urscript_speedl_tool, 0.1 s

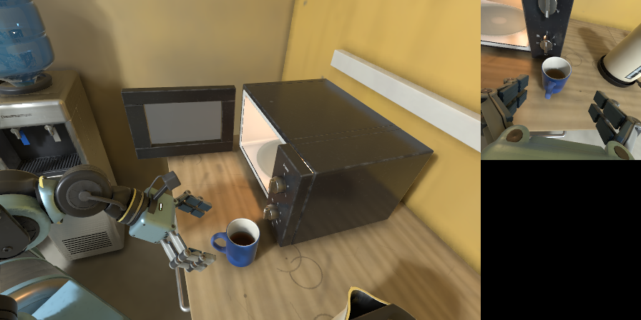R -43 469 318, 77 63 11, 15 0 -99, 120. Camera 590, 4 63 78, 100 -6 0

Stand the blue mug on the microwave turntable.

speedl(in_tool([-0.010, -0.039, 0.039, 0.09, 0.25, -0.03]), a=5)
rq_move(0)
